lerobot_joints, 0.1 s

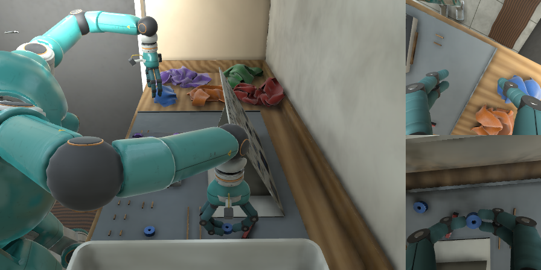R joints 100 95 -84 105 98 -75 -127, 476 -396 48, 1 -1 -100, -94 34 -1, 17, tips 0 -19 129, 12 15 131, -12 16 131. L joints 101 92 -68 113 -78 89 138, 460 322 134, 1 -1 -100, -5 100 -1, 90, tips 0 54 146, 12 -52 147, -12 -53 147. Torso joints 398. Base. Camera 244 -899 606, 29 83 -49, 94 -33 0
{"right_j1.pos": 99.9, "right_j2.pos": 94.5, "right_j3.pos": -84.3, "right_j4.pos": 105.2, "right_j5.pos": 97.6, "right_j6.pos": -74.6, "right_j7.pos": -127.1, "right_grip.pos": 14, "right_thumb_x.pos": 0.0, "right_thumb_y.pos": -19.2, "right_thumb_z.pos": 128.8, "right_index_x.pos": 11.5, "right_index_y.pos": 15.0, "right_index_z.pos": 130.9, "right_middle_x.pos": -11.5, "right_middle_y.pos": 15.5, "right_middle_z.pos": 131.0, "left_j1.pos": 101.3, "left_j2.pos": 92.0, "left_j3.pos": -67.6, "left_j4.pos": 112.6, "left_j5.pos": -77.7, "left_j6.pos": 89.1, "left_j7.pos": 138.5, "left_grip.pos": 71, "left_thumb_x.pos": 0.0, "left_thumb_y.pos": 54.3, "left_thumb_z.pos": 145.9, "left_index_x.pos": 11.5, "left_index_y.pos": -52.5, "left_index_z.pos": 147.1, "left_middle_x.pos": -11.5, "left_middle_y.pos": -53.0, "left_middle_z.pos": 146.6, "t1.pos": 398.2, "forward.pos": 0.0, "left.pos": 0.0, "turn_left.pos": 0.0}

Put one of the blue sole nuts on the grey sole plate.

{"right_j1.pos": 100.6, "right_j2.pos": 92.8, "right_j3.pos": -82.4, "right_j4.pos": 114.9, "right_j5.pos": 95.8, "right_j6.pos": -75.9, "right_j7.pos": -121.3, "right_grip.pos": 2, "right_thumb_x.pos": 0.0, "right_thumb_y.pos": -15.1, "right_thumb_z.pos": 127.1, "right_index_x.pos": 11.5, "right_index_y.pos": 11.2, "right_index_z.pos": 128.9, "right_middle_x.pos": -11.5, "right_middle_y.pos": 11.8, "right_middle_z.pos": 129.0, "left_j1.pos": 101.2, "left_j2.pos": 91.9, "left_j3.pos": -67.6, "left_j4.pos": 112.6, "left_j5.pos": -77.7, "left_j6.pos": 89.1, "left_j7.pos": 138.5, "left_grip.pos": 71, "left_thumb_x.pos": 0.0, "left_thumb_y.pos": 54.2, "left_thumb_z.pos": 145.8, "left_index_x.pos": 11.5, "left_index_y.pos": -52.4, "left_index_z.pos": 147.1, "left_middle_x.pos": -11.5, "left_middle_y.pos": -53.4, "left_middle_z.pos": 146.3, "t1.pos": 398.2, "forward.pos": 0.1, "left.pos": 0.2, "turn_left.pos": 0.0}
